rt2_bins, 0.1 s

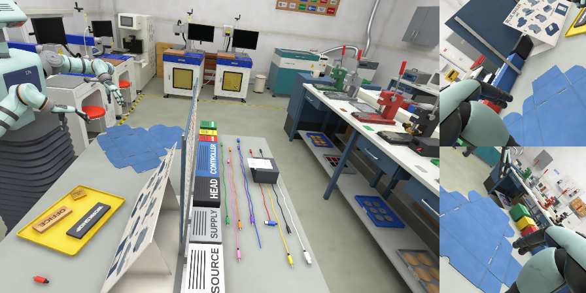R 393 -145 1052, 16 14 -98, 75 63 21, 81, tips 13 -10 103, 18 89 104, 3 90 105. L 442 127 1063, 18 -10 -98, -85 49 -20, 81, tips 13 10 103, 18 -89 104, 3 -90 105. Base. Camera 1021 -1001 1538, 0 86 -51, 99 6 11

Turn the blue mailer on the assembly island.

0 128 128 128 128 128 128 0 128 128 128 128 128 128 128 128 128 128 128 128 128 128 128 0 128 128 128 128 128 128 128 128 128 133 118 133
